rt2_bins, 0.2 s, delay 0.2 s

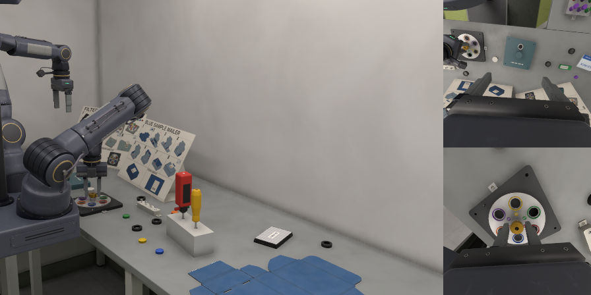R 334 99 48, -1 0 -100, 87 -49 -1, 35. L 350 386 343, 0 0 -100, 0 100 0, 110. Base. Camera -410 -1443 651, 66 72 -24, 74 -67 4

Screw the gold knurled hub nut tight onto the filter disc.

0 128 128 128 127 127 48 200 128 128 128 128 128 128 0 128 128 128
